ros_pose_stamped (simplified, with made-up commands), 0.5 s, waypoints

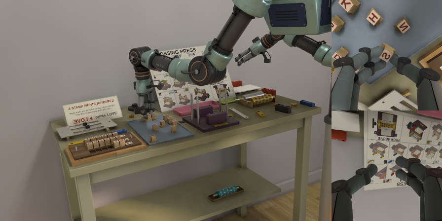R 454 -243 204, 82 -1 -58, 2 100 1, 29, tips 0 -24 146, 12 22 147, -12 22 147. L 569 272 65, 0 0 -100, -40 92 0, 7, tips 0 13 144, 12 -14 147, -12 -8 145. Base. Camera -429 1104 479, 69 -65 -30, -70 -71 -7
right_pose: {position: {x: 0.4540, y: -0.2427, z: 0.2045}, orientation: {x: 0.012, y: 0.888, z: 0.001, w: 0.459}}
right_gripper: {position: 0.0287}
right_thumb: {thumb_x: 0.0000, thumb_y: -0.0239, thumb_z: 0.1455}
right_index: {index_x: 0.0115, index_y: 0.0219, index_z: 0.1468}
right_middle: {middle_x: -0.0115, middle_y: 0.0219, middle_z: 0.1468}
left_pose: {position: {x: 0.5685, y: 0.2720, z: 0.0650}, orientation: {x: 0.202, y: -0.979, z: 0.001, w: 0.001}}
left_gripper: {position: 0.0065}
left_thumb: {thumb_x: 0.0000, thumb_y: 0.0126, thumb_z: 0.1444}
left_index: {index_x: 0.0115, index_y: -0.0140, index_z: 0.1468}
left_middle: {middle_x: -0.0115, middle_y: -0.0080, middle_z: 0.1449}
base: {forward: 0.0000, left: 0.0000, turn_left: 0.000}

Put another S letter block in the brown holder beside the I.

right_pose: {position: {x: 0.4538, y: -0.2424, z: 0.2046}, orientation: {x: 0.011, y: 0.888, z: 0.001, w: 0.459}}
right_gripper: {position: 0.0288}
right_thumb: {thumb_x: 0.0000, thumb_y: -0.0237, thumb_z: 0.1458}
right_index: {index_x: 0.0115, index_y: 0.0222, index_z: 0.1469}
right_middle: {middle_x: -0.0115, middle_y: 0.0222, middle_z: 0.1469}
left_pose: {position: {x: 0.5388, y: 0.3663, z: 0.0877}, orientation: {x: 0.442, y: -0.897, z: 0.017, w: -0.001}}
left_gripper: {position: 0.0000}
left_thumb: {thumb_x: 0.0000, thumb_y: 0.0068, thumb_z: 0.1425}
left_index: {index_x: 0.0115, index_y: -0.0050, index_z: 0.1433}
left_middle: {middle_x: -0.0115, middle_y: -0.0058, middle_z: 0.1439}
base: {forward: 0.0002, left: 0.0000, turn_left: 0.000}
